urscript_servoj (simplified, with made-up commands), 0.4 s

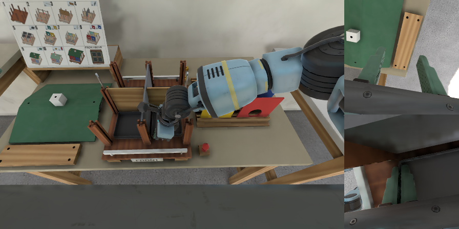R joints 118 10 -119 100 -91 40 -3, 427 59 816, 0 36 -93, 100 3 1, 2. L joints 146 72 -99 107 -75 107 -52, 424 410 1103, -1 1 -100, -100 -2 1, 50. Torso joints 421. Base. Head 0 56. Camera 178 0 1317, 57 0 -82, 0 -100 0
right: servoj([2.0650, 0.1787, -2.0745, 1.7367, -1.5868, 0.7029, -0.0577])
right: rq_move(250)
left: servoj([2.5542, 1.2596, -1.7339, 1.8741, -1.3023, 1.8690, -0.9136])
left: rq_move(139)
set_torso([0.421])
set_base([0.000, 0.000, 0.0000])
set_head([-0.0016, 0.9700])

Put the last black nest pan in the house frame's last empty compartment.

right: servoj([2.0550, 0.1753, -2.0804, 1.7286, -1.5992, 0.6966, -0.0516])
right: rq_move(255)
set_base([0.000, 0.000, 0.0001])
